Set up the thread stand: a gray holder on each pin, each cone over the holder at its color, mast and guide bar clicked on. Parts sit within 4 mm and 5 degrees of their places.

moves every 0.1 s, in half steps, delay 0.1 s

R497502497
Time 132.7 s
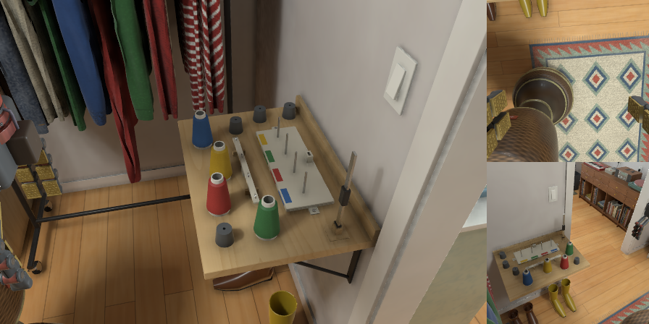C543 R429606329499600500516500401132e337502362

B501500501
B505501502
B511502504
B517503506
B521504508
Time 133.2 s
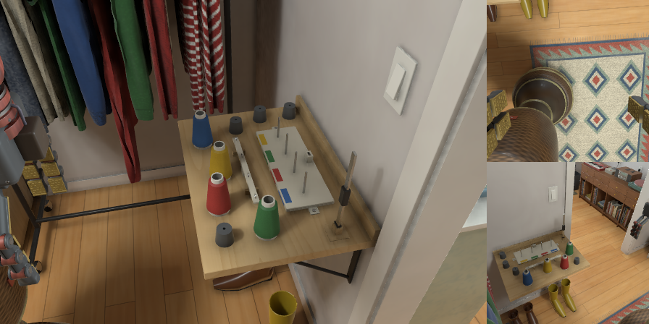C543 R433606331499600500518500402132e341502364

B526504509
B530505511
B534506513
B537507514
B540507514
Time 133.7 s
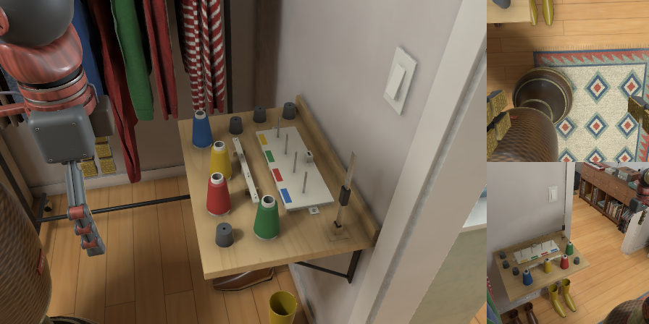C543 R450606342499600500522500402132e357502371

B542507515
B543508516
B544508516
B543508516
B542507516
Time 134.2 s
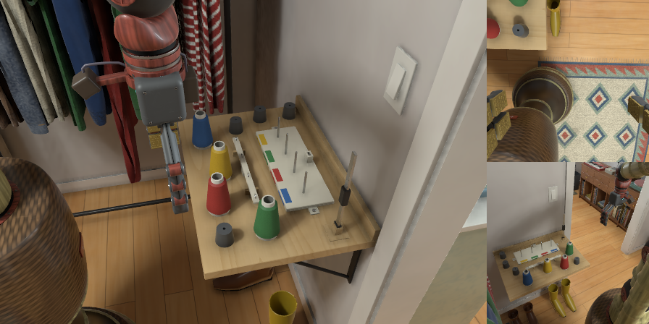C543 R473606359499600500527500404132e378502382

B541507515
B539507514
B536506513
B532506512
B528505511
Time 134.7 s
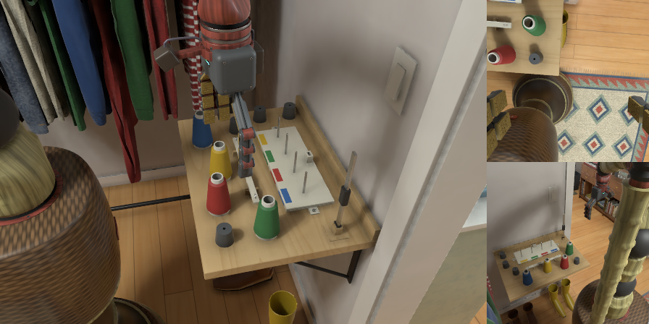C543 R493606374499600500532500405132e396502392

B523504509
B518503507
B513502505
B508501503
hold
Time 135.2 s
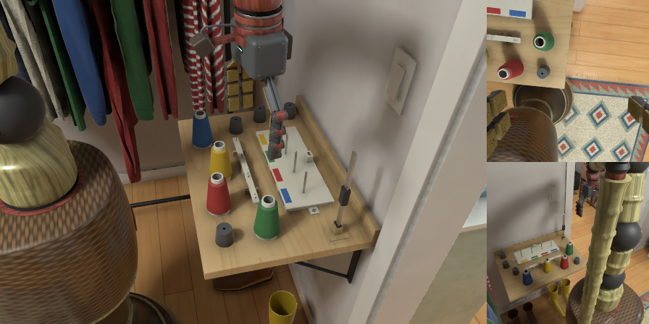C543 R501606381499600500534500406132e404502397

hold
hold
hold
hold
R495518502500500500460
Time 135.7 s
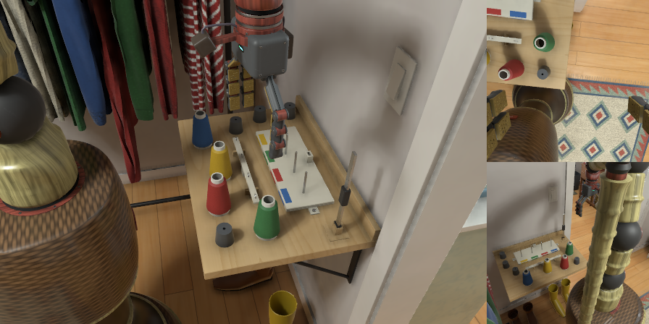C543 R501606381499600500535500406132e404502397

R488538505500502500460
R480568512500504500460
R477592519501506498500
R473608522501506498460
R473610522501506498460
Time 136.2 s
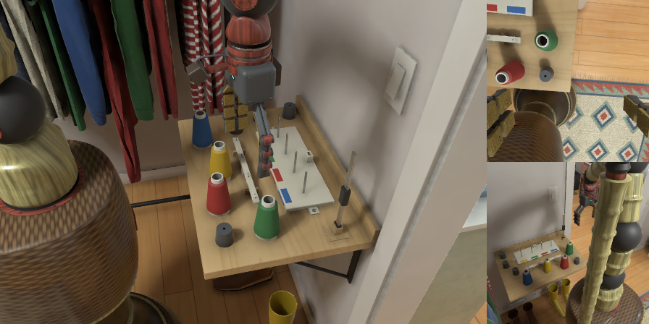C543 R496625386499600499531500405116e407503397

R473610522501506498460
R473610522503506499460
R471610521502506501463
R471610521500506500500
R473610522501504498500
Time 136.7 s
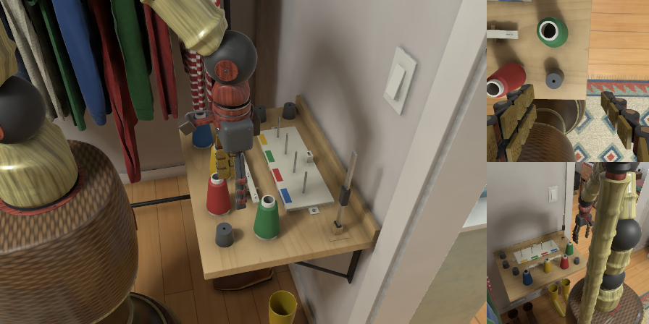C543 R489654392499600499525499403071e418509397

R473610522501504498500
R477606519501506498500
R479596514501506498500
R487570507503504499500
R495544502503504499500
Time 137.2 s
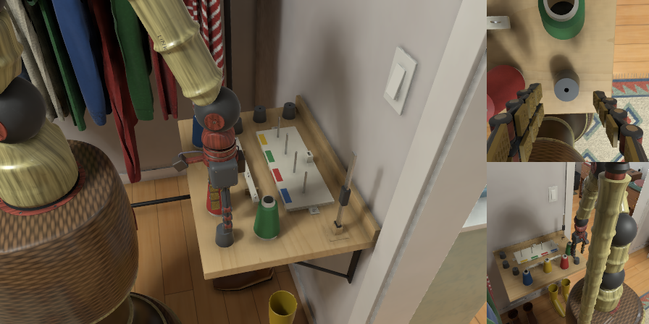C543 R483679398500600499521500402061e434518397

R499520497
hold
hold
hold
hold
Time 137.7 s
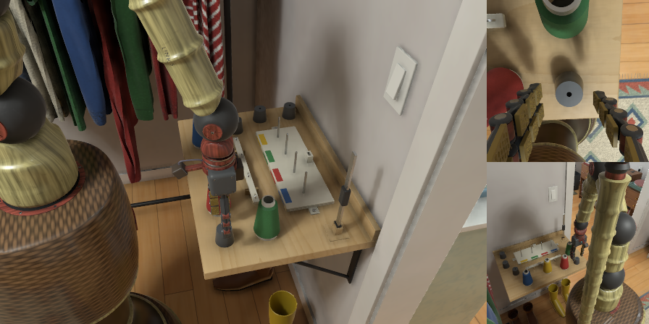C543 R483682398500600500519500402061e436519397

hold
R498502495
R497504492
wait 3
R502512496
R502526496
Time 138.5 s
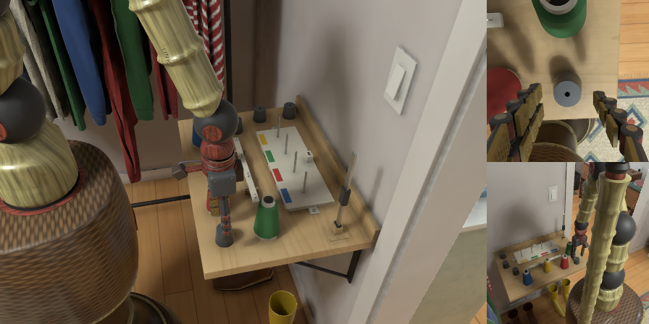C543 R483682397500600500519500402061e437520396

R499544497
R502550496
R499542497
R499526497
R497514496
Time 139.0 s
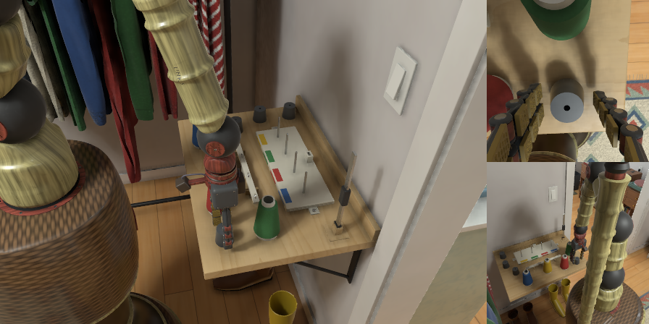C543 R484692397500600500519500402061e445526396

hold
hold
R500500496500500500500
hold
hold
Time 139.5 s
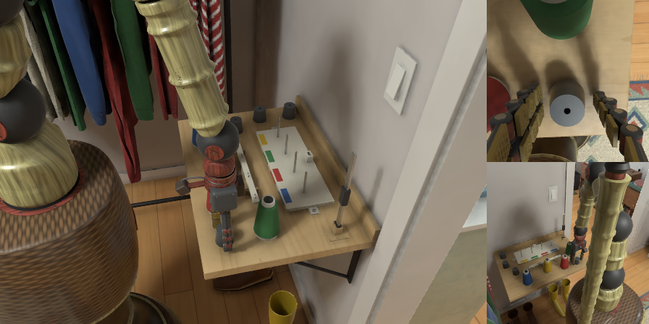C543 R484693397500600500519500402061e445527396

R497502496500500500471
hold
hold
hold
hold
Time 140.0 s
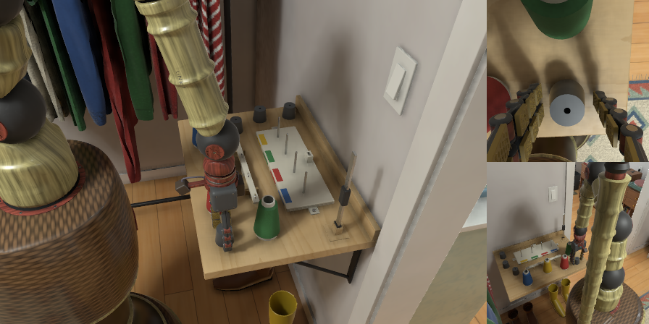C543 R484693397500600499519499402059e445527396

hold
hold
R499502497
hold
hold
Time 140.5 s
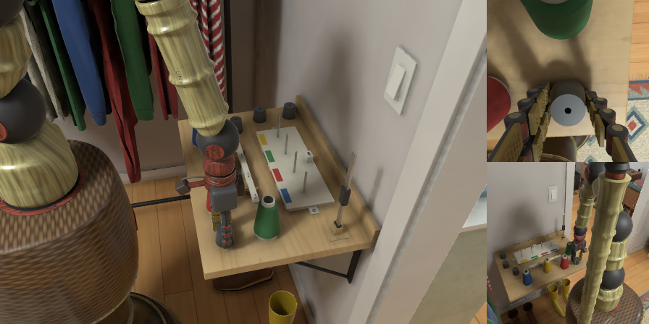C543 R484693397500600499519499402042e445527396

R500500496
R500486496
R499464497
R502432501
R507410508
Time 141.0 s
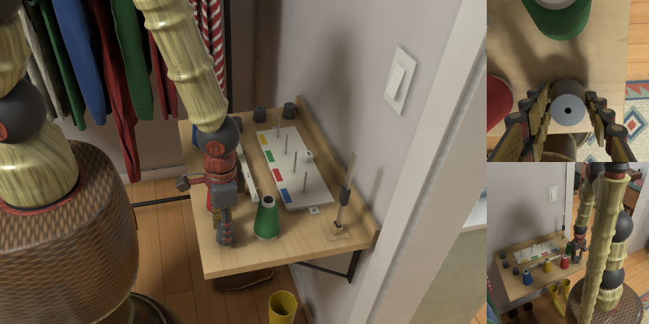C543 R484687397500600499519499402041e439521397

R524402523
R538412540
R556438558
R571462572
R579478574
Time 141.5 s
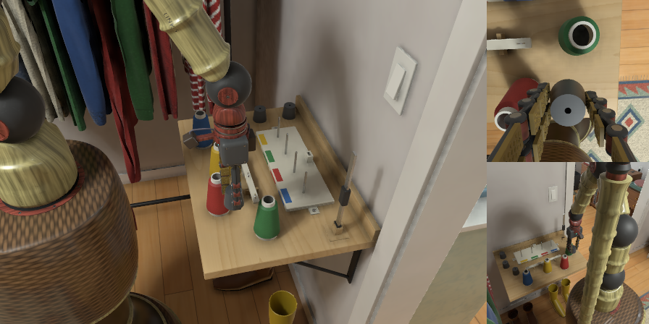C543 R493666408500600499519499402041e430514403

R585484571
R588486561
R594486553
R599490544
R600498538
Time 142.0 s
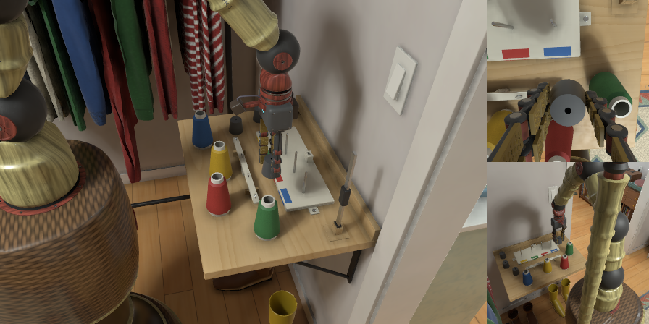C543 R517661425499600499519499402041e444520410

R584518529
R563536521
R532540507
R510532498
R498518495
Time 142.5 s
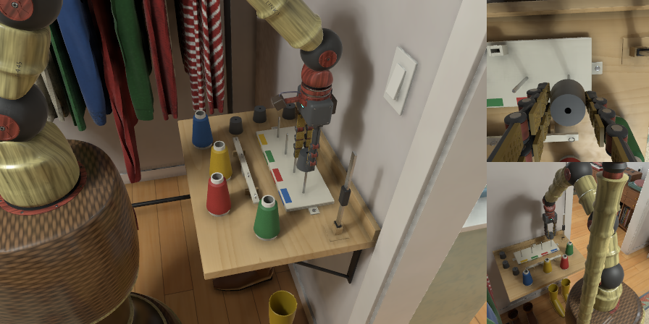C543 R535668432499600499519499402041e456529413

R496508495503500499500
hold
hold
hold
R501506494
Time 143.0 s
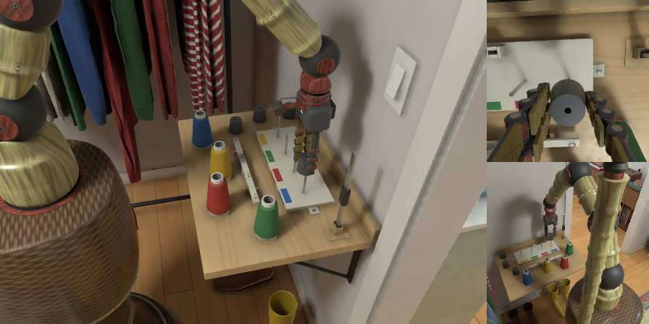C543 R534669432500600500519500402041e456530413

R504508493
R501512494
R500512496
R499512497
R499510497
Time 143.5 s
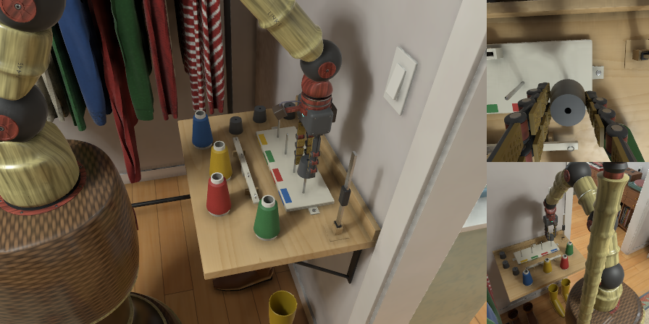C543 R535672431500600500519500402041e458531413

R499508497
hold
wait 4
R497500496
hold
hold
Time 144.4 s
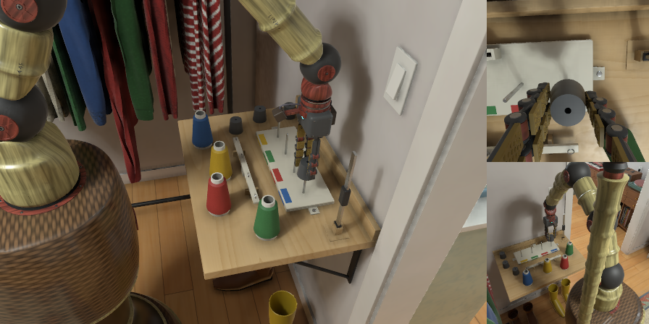C543 R535673431500600500519500402041e458531413

R499514497
R499530497
R499550497
R499562497
R496562498
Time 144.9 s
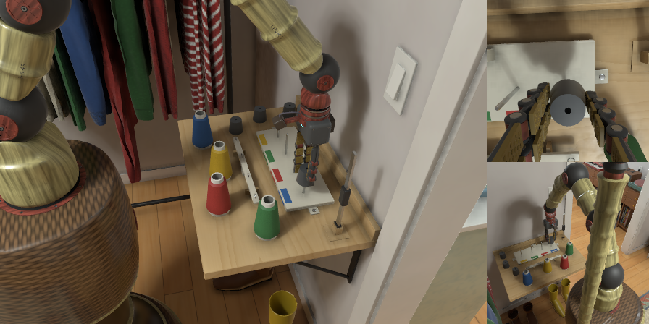C543 R535682431500600500519500402041e462536414

R496550498
R497532496
R497522496
hold
hold
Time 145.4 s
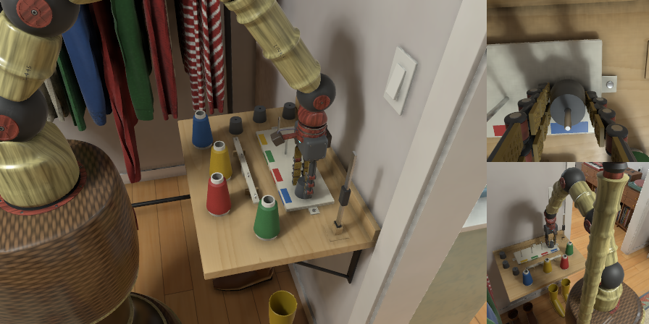C543 R535689431500600500519500402041e466541415

R497506496500500500520
hold
hold
hold
hold
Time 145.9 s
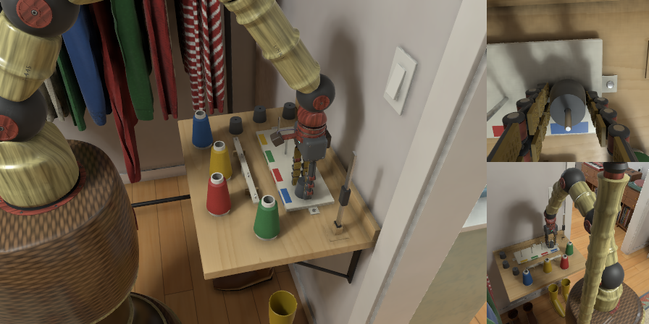C543 R535690431500600499519499402050e466541415

hold
hold
hold
R499498497
R499484497
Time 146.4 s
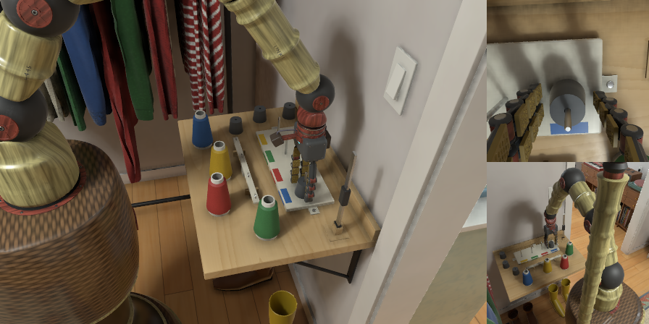C543 R535690431500600499519499402062e466541415

R499466497
R497438501
R491416509
R480410530
R467422551
